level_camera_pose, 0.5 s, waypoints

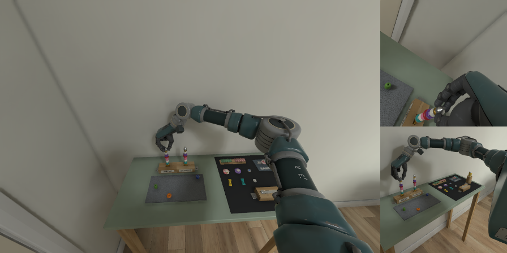R -119 418 469, 1 100 0, -100 1 3, 7, tips 14 35 124, 24 57 126, 6 57 125, -10 41 61, -21 40 56. Base. Camera 573, 0 53 85, 100 0 0
R470605367501600500400501503007t500500500i500500500m500500500r500500500l500500500 B500500500

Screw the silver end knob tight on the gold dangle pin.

R470604367501600500431501572000t503512496i498492497m500495498r500501496l500501497
